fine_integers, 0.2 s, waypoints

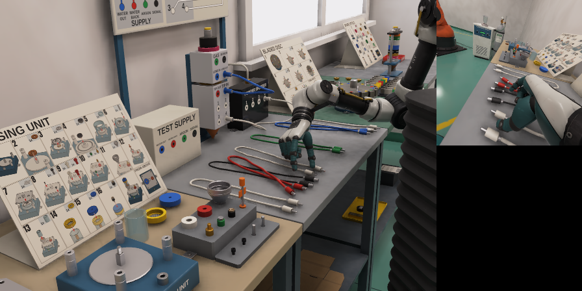R 437 -146 37, -5 44 -90, 82 53 22, 50, tips 15 3 124, 15 91 126, 6 43 74, -10 40 66, -22 39 60. Base. Camera 905 1006 548, -18 -92 -34, -98 20 -4
43737,-14562,3665,-12903,-25272,-5594,4984,1508,251,12433,1501,9144,12561,641,4326,7407,-973,4016,6621,-2158,3944,5959,0,0,0

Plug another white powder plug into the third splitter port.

43510,-14739,2723,-12940,-25222,-5407,4937,1454,233,12432,1506,9140,12564,567,4318,7465,-974,4016,6632,-2137,3947,5964,2,10,7
